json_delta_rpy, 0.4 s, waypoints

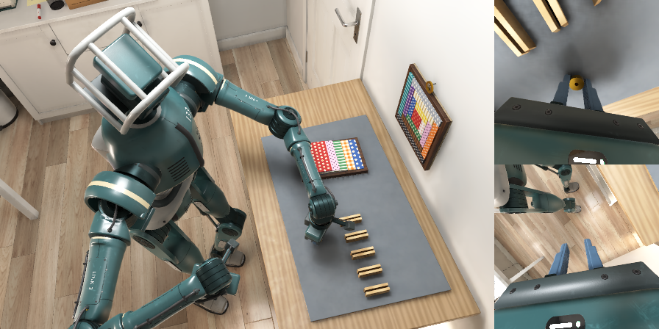R 302 -286 221, -23 18 -96, 97 10 -22, 30. L 508 -3 26, -1 0 -100, -21 -98 0, 25. Base. Camera 597 -540 1237, -27 50 -82, 94 33 -11

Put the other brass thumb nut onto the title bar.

{"left": {"position": {"x": -9.1, "y": 29.8, "z": 35.0}, "rotation": {"roll": 0.0, "pitch": -0.1, "yaw": 11.7}, "grip": 0.16}, "base": {"forward": 0.0, "left": 0.1, "turn_left": 0.0}}
